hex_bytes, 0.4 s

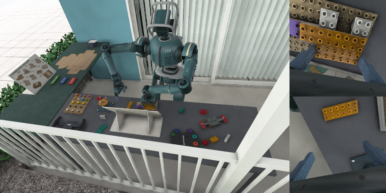R -352 1036 1059, 0 100 0, -33 0 -94, 110. L -100 1084 934, -1 100 1, 99 1 -11, 95. Base. Camera 1129, -9 71 70, 99 13 0

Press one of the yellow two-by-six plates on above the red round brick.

80080080080080080000F80C7FD8408008008003A3800800800
